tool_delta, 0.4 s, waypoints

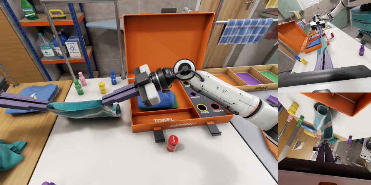R -107 304 298, -92 38 -10, 20 23 -95, 4. L -304 303 274, 92 38 13, 4 23 -97, 5. Base. Head -5 42. Camera 1268, 0 67 74, 100 0 0

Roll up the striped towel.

R469483488505486489496 L530483485504514511495 B500500500
